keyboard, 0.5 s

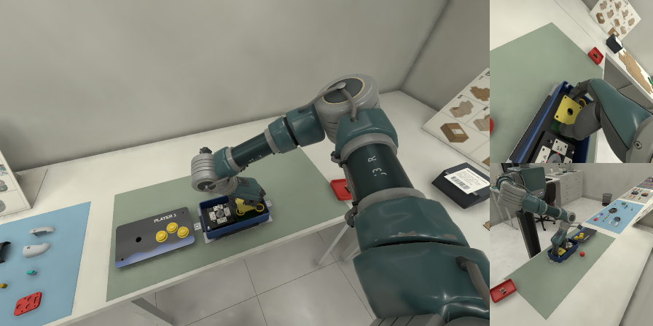R 1 566 376, 0 100 -1, 94 0 35, 52, tips 15 13 124, 24 80 125, 6 80 125, -10 41 59, -21 40 53. Base. Head -20 46. Camera 608, 0 72 70, 100 0 0

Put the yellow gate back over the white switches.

> a8 r37 s4 x15 ring 0 1 -2
